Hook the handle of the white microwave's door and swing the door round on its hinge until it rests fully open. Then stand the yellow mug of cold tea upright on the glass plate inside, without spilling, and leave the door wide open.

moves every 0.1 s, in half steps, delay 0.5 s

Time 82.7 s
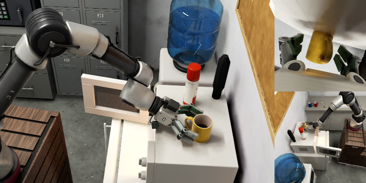C543 R558734455589537474528500596099

R497498499500500500460
R497496499500500500460
hold
hold
R497496499502500499460
R497496499502500499460
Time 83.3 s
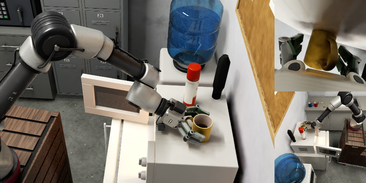C543 R562734454589537474528500596099

R497498499500500500490
R497498499500500500490
R497498499500500500490
hold
hold
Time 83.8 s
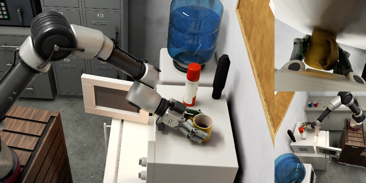C543 R562734454589537474528500596065

hold
hold
hold
hold
R497488499
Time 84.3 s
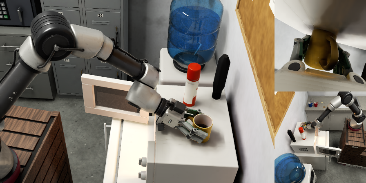C543 R562734454589537474528500596065

R494480502
R480468506
R463464510500498500500
R441464516500496500500
R422474521500494500500
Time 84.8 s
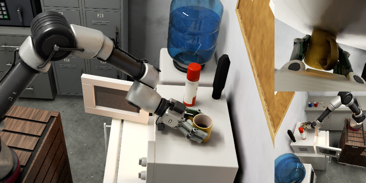C543 R562734454589537474528500596065

R410480524500492500500
R407484526500492500500
R405488528500492500500
R404490529500490500500
R404496529500488500500
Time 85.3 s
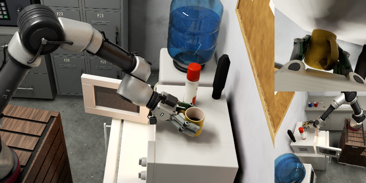C543 R552728457590538476526500597065

R405502528502490499500
R414514529501490497500
R419528530500490500500
R435550532498490501500
R449568532500492500500
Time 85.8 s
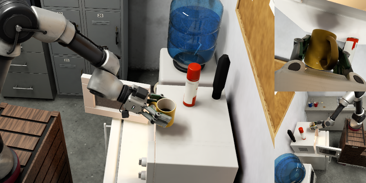C543 R528725465591538484517500598065

R465580533500494500500
R472586531500494500500
R480588528500494500500
R485590527500494500500
R489588527500494500500
